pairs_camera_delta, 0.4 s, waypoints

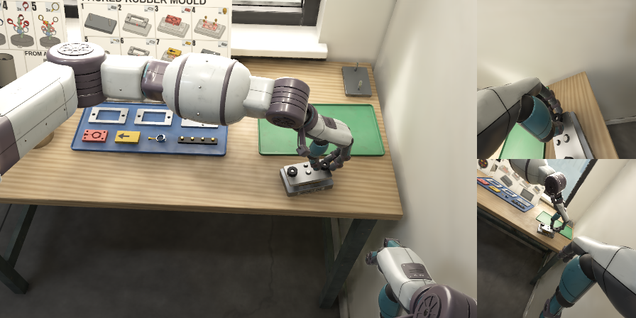R 247 240 750, -1 61 80, 10 -79 60, 119, tips 21 -14 152, 30 130 154, 6 130 155. L 212 10 1065, -2 59 80, -96 22 -19, 15, tips 22 -40 153, 34 -77 154, 9 -74 154. Base. Camera 916, 1 -61 -79

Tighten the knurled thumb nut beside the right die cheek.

R: position x=+0 y=+0 z=+0 thumb thumb_x=+0 thumb_y=+0 thumb_z=+0 index index_x=+0 index_y=+0 index_z=+0 middle middle_x=+0 middle_y=+0 middle_z=+0 | L: position x=+1 y=-2 z=-1 rotation rx=-1.8 ry=+19.6 rz=+24.8 grip=-15 thumb thumb_x=+0 thumb_y=-10 thumb_z=-3 index index_x=-2 index_y=+6 index_z=-2 middle middle_x=+0 middle_y=+6 middle_z=-2 | base forward=+0 left=+0 turn_left=+0.0
